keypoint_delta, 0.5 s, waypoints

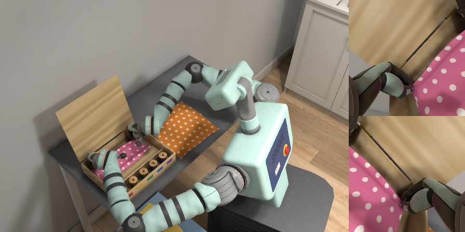R -194 1294 1098, -9 99 9, -73 -13 67, 0, tips 13 33 103, 18 44 104, 4 45 105. L -335 1293 946, -10 99 9, 73 13 -67, 0, tips 14 -34 103, 18 -45 105, 4 -43 103. Base. Camera 1332, -1 72 69, 100 1 0

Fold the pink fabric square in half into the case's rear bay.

R501511499498499501498499501t502511496i499493497m500497498 L500511499499500501499500501t500491496i499507496m500500500
